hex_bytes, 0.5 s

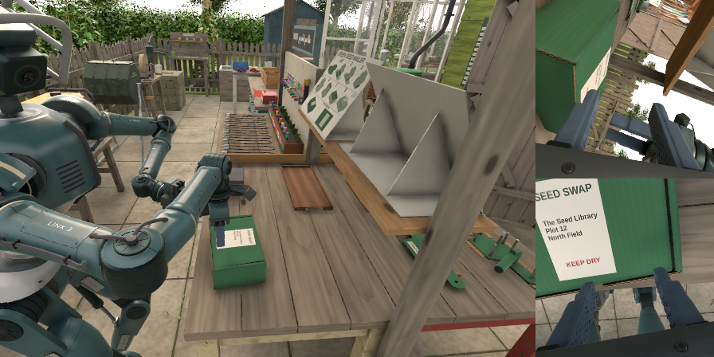R -108 512 607, 1 100 0, 24 -1 -97, 57. L -187 513 739, 95 15 -28, 17 -98 5, 50. Base. Camera 648, 2 48 88, 100 -5 0

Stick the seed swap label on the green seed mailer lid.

79CAF66698008008007468008008008008008008BE800800800
